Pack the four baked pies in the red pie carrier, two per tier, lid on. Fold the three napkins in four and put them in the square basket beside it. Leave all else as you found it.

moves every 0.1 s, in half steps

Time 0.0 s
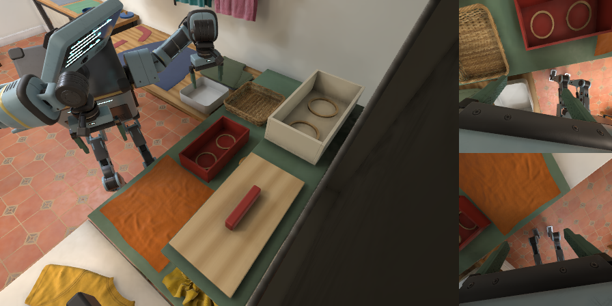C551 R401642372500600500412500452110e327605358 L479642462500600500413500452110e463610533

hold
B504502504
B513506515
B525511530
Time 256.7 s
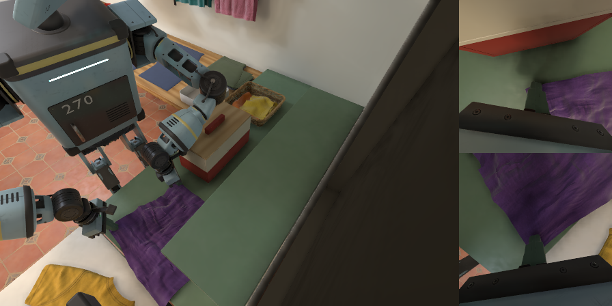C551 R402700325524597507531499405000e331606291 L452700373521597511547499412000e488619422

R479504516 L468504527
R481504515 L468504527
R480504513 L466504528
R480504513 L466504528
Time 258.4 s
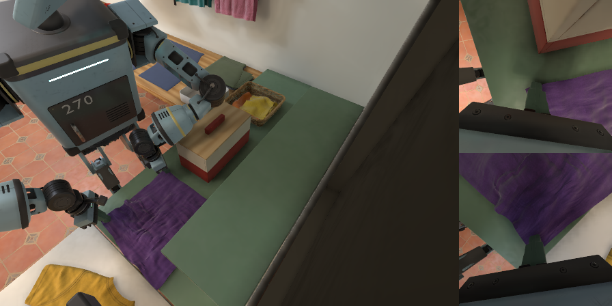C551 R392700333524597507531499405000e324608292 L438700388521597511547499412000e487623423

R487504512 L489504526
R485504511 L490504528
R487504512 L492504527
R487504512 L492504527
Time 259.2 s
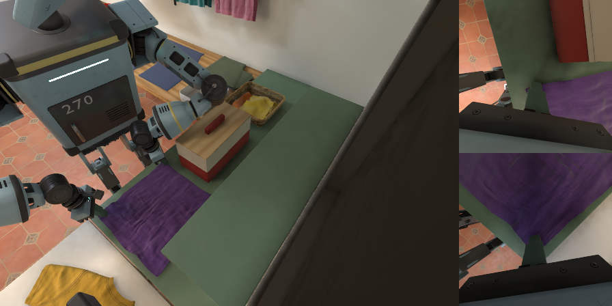C551 R388700338524597507531499405000e322609293 L434700398521597511547499412000e488625427

R491504511 L498504524
R492504510 L498504518
L500504511
hold
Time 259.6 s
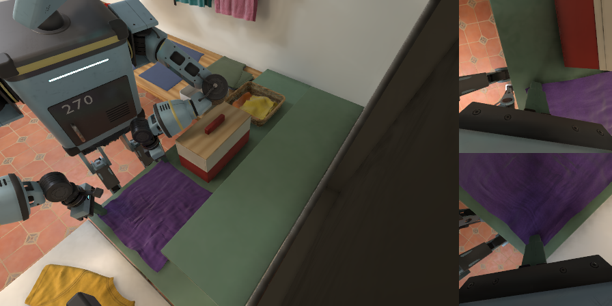C551 R387700339523597507531499405000e321610293 L434700401521597511547500412000e489626429

L500504503
hold
R499502501
R499494501 L500500503e499494496
R500484500 L499498501
R503472497500506503500 L499494499
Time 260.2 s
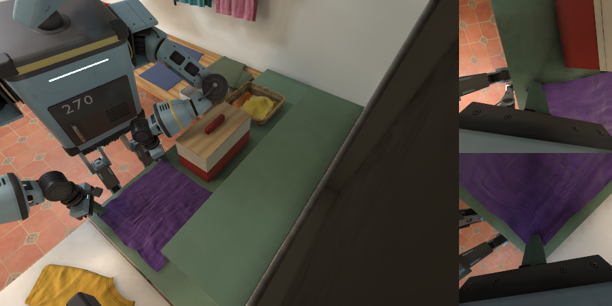C551 R387698339523597507531500405000e321609293 L434699402521597511547500412000e489625428

R504468496500514503510 L499490499
R507472493500522503508 L499486499
R509478489500530506510 L499486499
R510480491500534508500 L499488496
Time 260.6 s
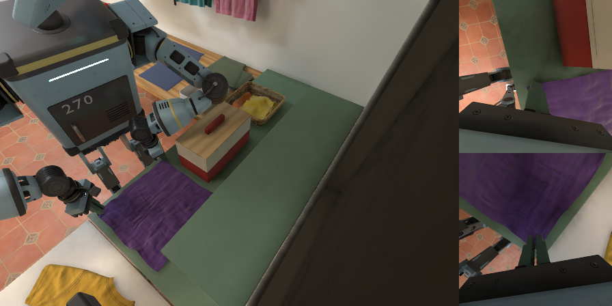C551 R388692337521598503515500401010e321607292 L434697401521597511547500412000e489624428

R510482491500534508503 L499488496500500500510
R515484489501534507500 L499488493501498501506
R515486489500534506504e526492498 L499486487500498503500
R515488489500534506500e526494498 L499486482497496503500
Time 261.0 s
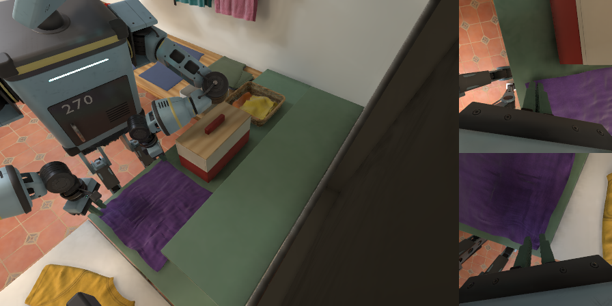C551 R391688335516599499489500401017e326606292 L433694399520597511548500412002e489622427

R516490488500534506504 L498488480497494503509
R515492489501536504500 L498488477498494504500
R513494493504536502505 L500486476498494504505
R513496493503534500500 L500488479498494504500
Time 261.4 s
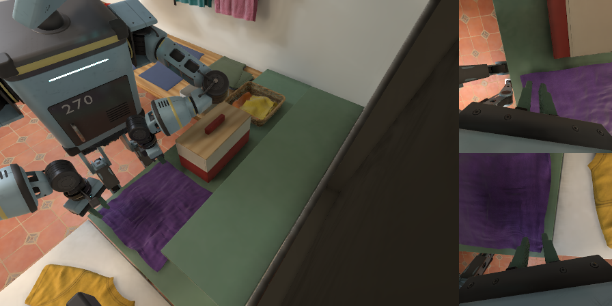C551 R394686333513599496466501406026e329607292 L433691395517598511551500414015e490621426

R515496492501534501503 L500488479497496506505
R517496492503534500500 L502488479497496506500
R517498492503534500505 L504490478497494503505
R517498492504536502500 L504490478497494503500
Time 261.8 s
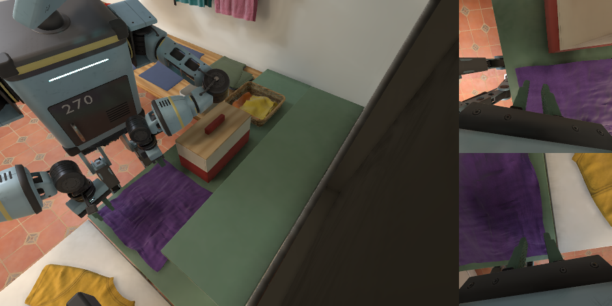C551 R398686331511599495440502420034e332608292 L433688390513599509555500417025e490620426

R517498492504536502504 L507490478497494506505
R516498491501534501500 L512490478497492506500
R516498494501534501504 L514492479497492503506
R517498492503534500500 L515494481497492503500
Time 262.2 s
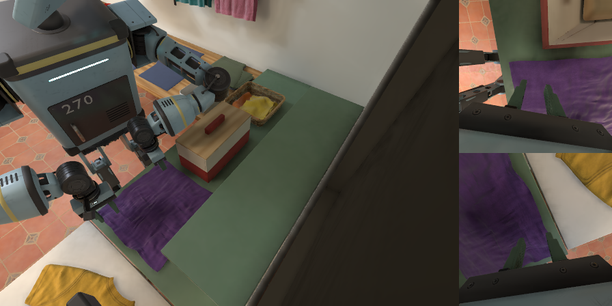C551 R402685330508600494421503439042e335609292 L435686385510599508560500420036e491618427

R517498492503534500505e514500501 L516496482497492503505
R517498492503534500500e517498501 L518496484497492503500
R517498492503536500504 L519496485499492501505
R517498492504536502500 L520498487499492501500
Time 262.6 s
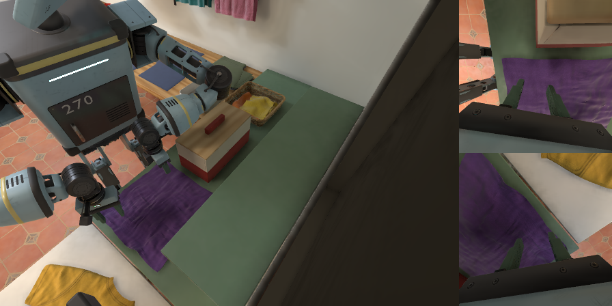C551 R405685328506600495407504463051e338610292 L439685381508600506565500424046e492617428

R517498492503534503504 L519498485497492503505
R517498492501534501500 L519498485497492503500
R517498492503534500504 L522496485497492503504
R517498492503534500500 L522496485497492503500
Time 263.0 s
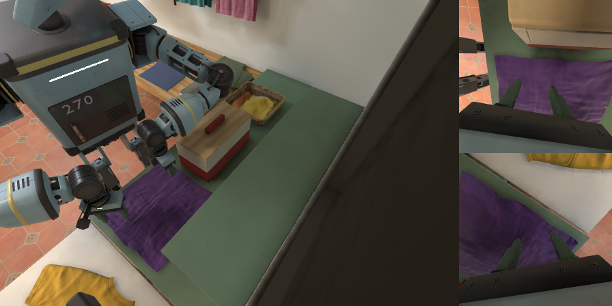C551 R409684326504600495401503488059e341611293 L444685378505600505569500428055e493617431

R517498492503534500504 L519498485497494503506
R519498494503536500500 L519498485499494501500
R517498492501536501504 L519496485499492501504
R517498492501534501500 L521496484497492503500
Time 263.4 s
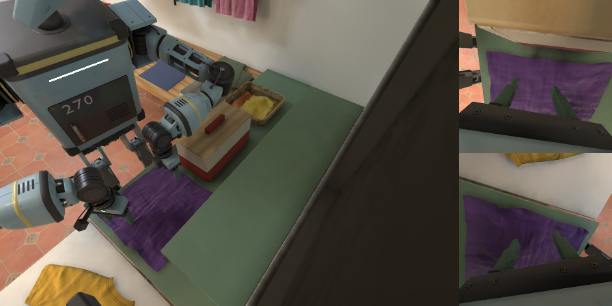C551 R413684324502600496401503516067e344612294 L448684375503600504573500432065e494616432

R519498494503534500505 L520498487497492503506
R517498492504534502500 L520498487497492503500
R517498492504534502504 L519498485497492503504
R517498492503534500500 L521496484497492503500
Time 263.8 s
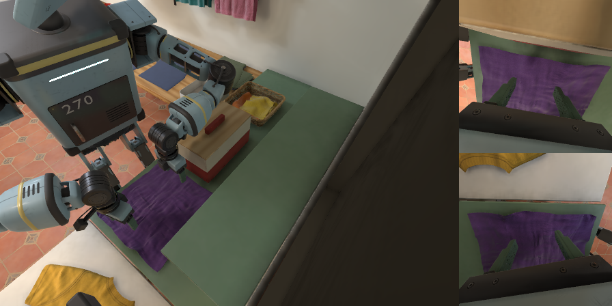C551 R417683323501600499409501541076e347614295 L452683371501600502577500436075e495616433

R516498494501534501500 L519496485499492501503
R514498495501528501500 L516498488499494501500
R510498496500520500500 L510500491499496501500
R504500499500510500500
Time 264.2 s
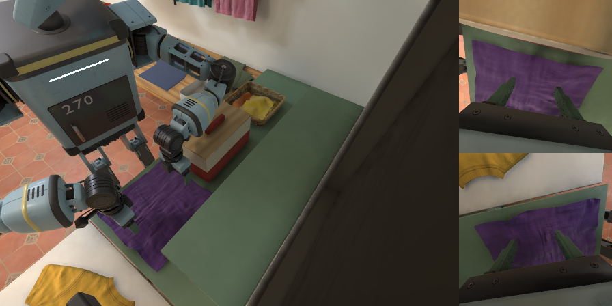C551 R420683321500600499419500559076e349614295 L456683369500600500580501440078e495615434

R501500499500502500503 L501500499
hold
hold
hold
hold
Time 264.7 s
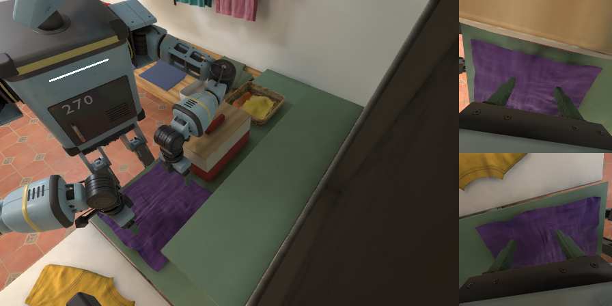C551 R420683321500600499420500560079e349615295 L456683368500600500580500440078e495615434

Le503480494
Le505456487
L499498499e505444482
Le504444480
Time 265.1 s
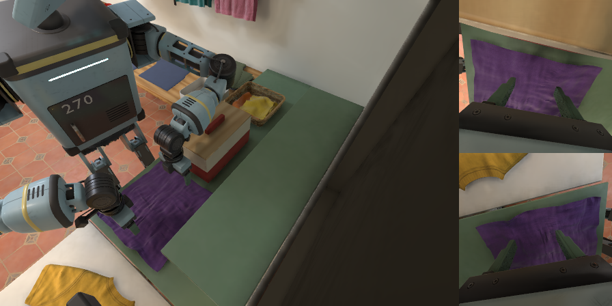C551 R420683321500600499420500560079e349614295 L456683368500600500580500440078e496608432

Le501444480
Le497442479
Le493442477
Le488444475
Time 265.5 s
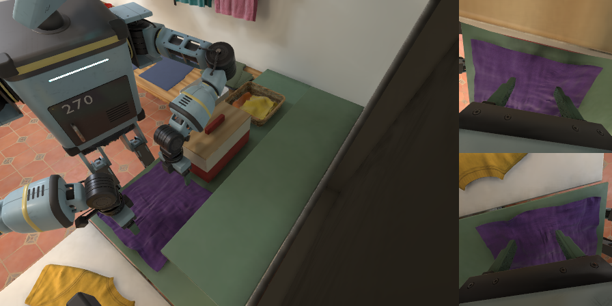C551 R420683321500600499420500560079e349614295 L456683368500600500580500440078e495595427

Le492460483
hold
hold
hold
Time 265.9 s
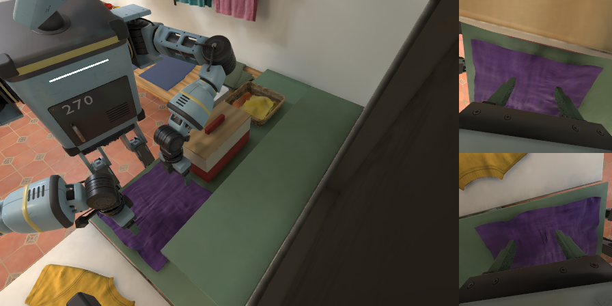C551 R420683321500600499420500560079e349615295 L456683368500600500580500440078e494590424

hold
R499512501 L500512500
R499526501 L500524500
R497540503501500499500 L500538500
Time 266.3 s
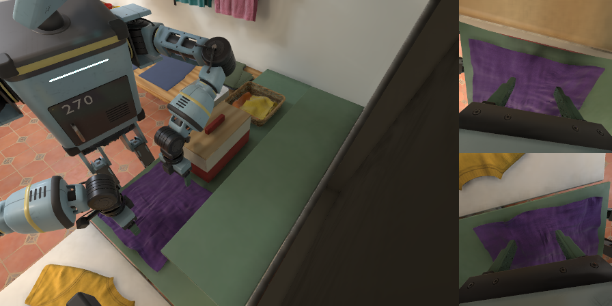C551 R420685321499600500420500560079e349616296 L456685368500600500580500440078e494592424

R498546504e500516506 L500546500
R497552503 L500552500
R499550501500502500500 L500548500
R497538503 L500538500
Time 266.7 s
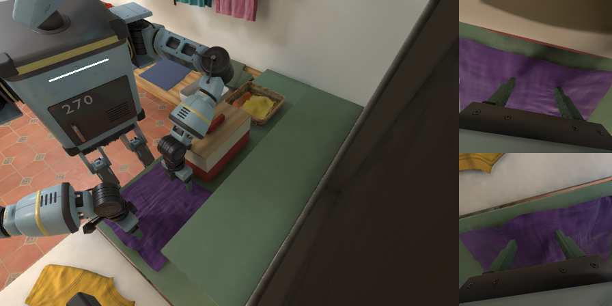C551 R419696322500600500420500560079e349620297 L456696368500600501580501440078e493599422

R500522500 L500524500
R501516501 L500516500
R500514503 L500514500
R500510500 L500512500
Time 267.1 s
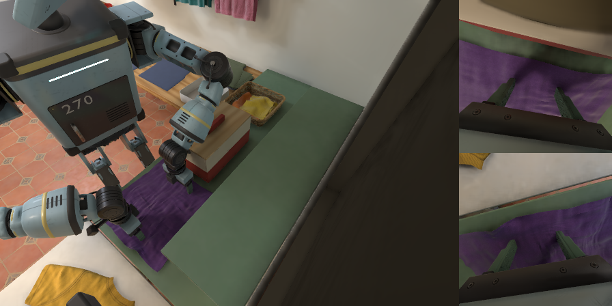C551 R419700322500600500420500561079e350622298 L456700368500600500580500440078e492602422

R499508499 L500508500
R500506500500500500497
hold
hold
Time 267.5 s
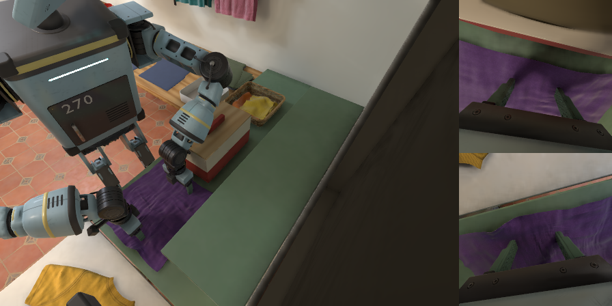C551 R419701322500600500420500561076e350623298 L456700368500600500580500440078e492602421

R499506499
hold
hold
R499506499500500500493 L500508500500500500493
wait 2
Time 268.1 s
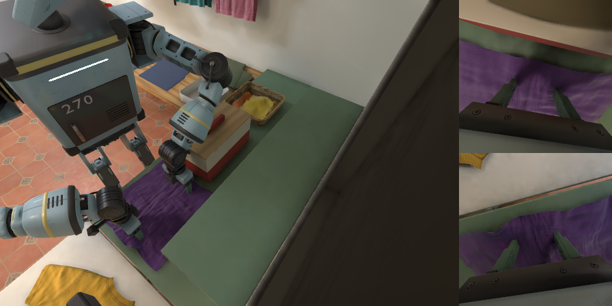C551 R419701322500600500420500561069e350623298 L456700368500600500580500440071e492602421

hold
R499506499500500500497 L501508501500500500497
hold
hold
hold
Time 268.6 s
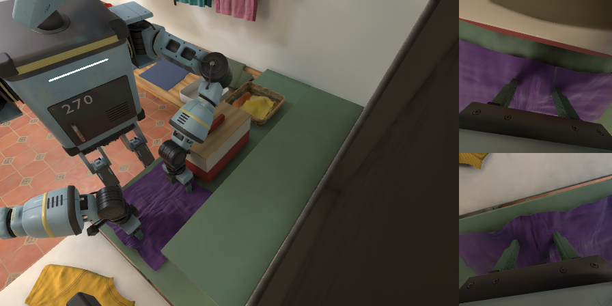C551 R419701322500600500420500561067e350623298 L456700368500600500580500440069e492602421

R500506497500500500495 L501508501500500500495
hold
hold
hold
R499506499500500500496 L501508501500500500495
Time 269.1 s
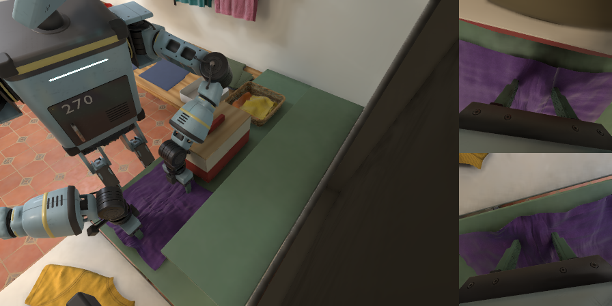C551 R419701322500600500420500561062e350623298 L456700368500600500580500440064e492602421

hold
hold
hold
R500506500500500500496 L501508501500500500495
hold
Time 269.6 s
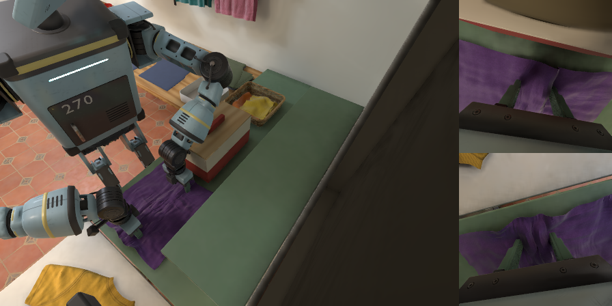C551 R419701322500600500420500561054e350623298 L456700368500600500580500440055e492602421

hold
hold
R499506499500500500495 L503508500500500500496
Le497498497
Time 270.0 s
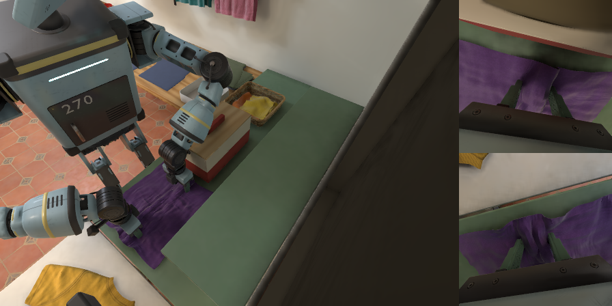C551 R419701322500600500420500561049e350623298 L456700368500600500580500440051e492602421

hold
hold
hold
R500506500500500500496 L501508501500500500495
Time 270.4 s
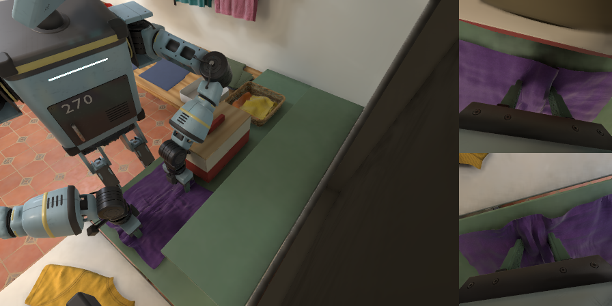C551 R419701322500600500420500561049e350623298 L456700368500600500580500440051e492601421

hold
hold
hold
R500506497500500500495 L501508501500500500496
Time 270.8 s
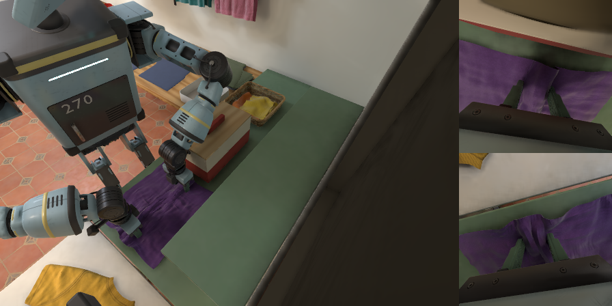C551 R419701322500600500420500561041e350623298 L456700368500600500580500440042e492601421

hold
hold
hold
R499506499500500500496 L501508501500498500495
hold
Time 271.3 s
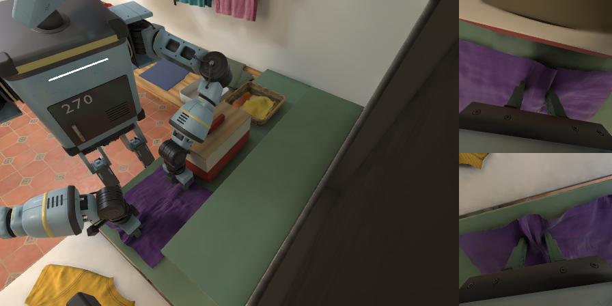C551 R419701322500600500420500561037e350623298 L456700368500600500580500440037e492601421

hold
hold
R500506500500500500496 L503508500501500501496
hold
L501508501500500500500
